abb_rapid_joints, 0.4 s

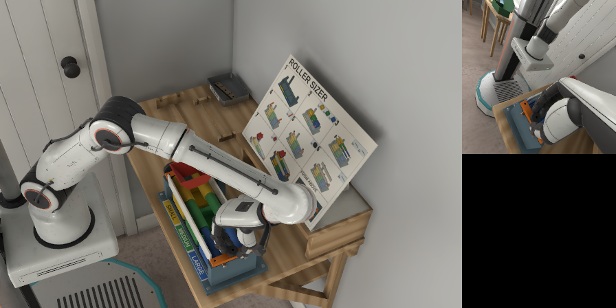R joints 40 35 77 -37 131 148, 454 -304 122, 0 1 -100, -55 83 1, 23, tips 22 44 176, 34 89 179, 9 87 178, -15 61 79, -31 59 72. Torso joints 454. Base. Camera 135 -995 1232, 29 65 -71, 92 -39 2
MoveAbsJ [39.8,35.2,76.7,-37.3,131.2,148.0], vmax, fine, tool0;
g_MoveTo 22.7;
Set_thumb [21.8,44.2,176.3];
Set_index [33.8,88.9,178.8];
Set_middle [9.3,87.4,177.8];
Set_ring [-14.5,61.1,79.2];
Set_little [-31.1,59.2,72.0];
Set_torso [453.8];
Set_base [0.0,0.0,0.0];

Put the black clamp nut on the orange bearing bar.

MoveAbsJ [29.3,31.1,83.1,-57.7,125.1,115.0], vmax, fine, tool0;
g_MoveTo 34.3;
Set_thumb [21.8,37.5,176.0];
Set_index [32.8,96.9,178.5];
Set_middle [9.3,95.6,177.6];
Set_ring [-14.5,59.1,82.2];
Set_little [-30.1,57.2,75.0];
Set_base [0.0,0.1,0.0];
